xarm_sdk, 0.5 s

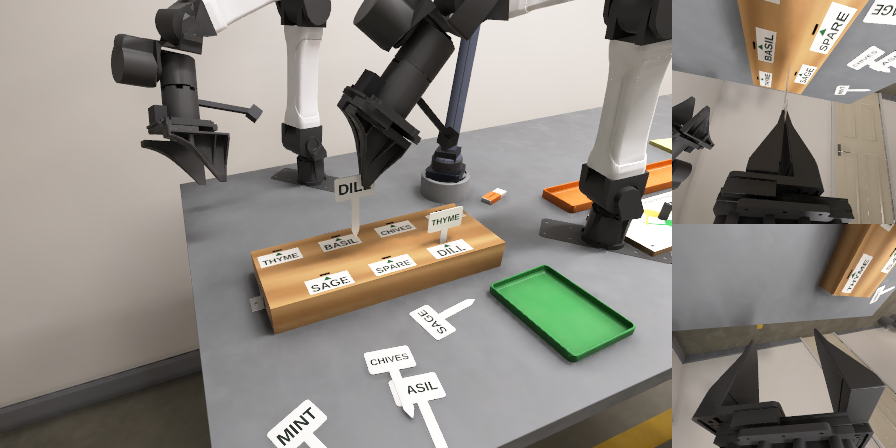R 338 -327 975, 40 25 -88, 22 91 36, 75. L 331 -32 1023, 49 -42 -76, 65 76 0, 0. Camera 801 178 1273, -74 -42 -53, -47 88 -4
right.set_servo_cartesian([338.4, -327.1, 974.9, 157.7, 18.1, 159.0])
right.set_gripper_position(850)
left.set_servo_cartesian([330.5, -31.7, 1023.0, 179.7, 40.3, 139.1])
left.set_gripper_position(6)

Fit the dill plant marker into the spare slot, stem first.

left.set_servo_cartesian([314.4, 12.4, 1004.3, 179.6, 39.9, 139.4])
left.set_gripper_position(0)
